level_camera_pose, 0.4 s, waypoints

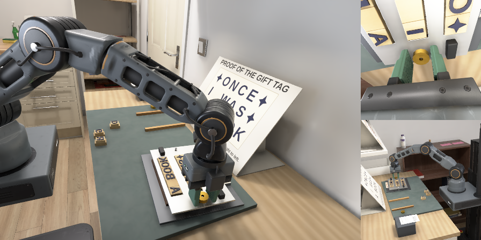R 80 368 362, 0 100 0, 95 0 32, 33. Base. Camera 421, 4 45 89, 100 -8 0
R520592341500600500595500532033 B500500500

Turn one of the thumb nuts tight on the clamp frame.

R520592341500600500568500574014 B501500500
